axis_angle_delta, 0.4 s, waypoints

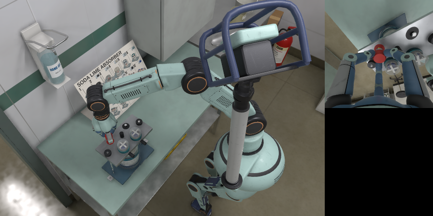R 395 426 256, 0 0 -100, -85 -53 0, 25, tips 0 -18 146, 18 11 146, -20 11 146. Base. Camera -167 767 1283, 37 -47 -80, -78 -62 0

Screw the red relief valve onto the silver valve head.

position: 0.0 0.0 -1.1; gripper: 1.0; thumb: 0.0 1.3 -0.6; index: -1.9 -1.0 -1.0; middle: 1.8 -1.0 -1.0
base: 0.0 0.0 0.0
